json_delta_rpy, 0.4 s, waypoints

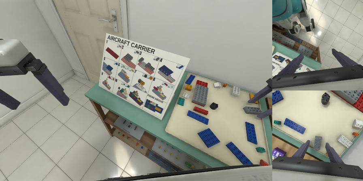R 362 -618 40, 0 -1 -100, 98 -21 0, 71. L 340 250 244, 0 0 -100, 0 100 0, 128. Base. Camera 146 -7 499, 64 -6 -77, -9 -100 0

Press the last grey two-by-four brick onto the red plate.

{"right": {"position": {"x": 0.2, "y": -0.2, "z": -15.8}, "rotation": {"roll": 0.0, "pitch": -0.1, "yaw": 0.0}}, "left": {"position": {"x": 0.1, "y": -0.1, "z": 0.0}}}
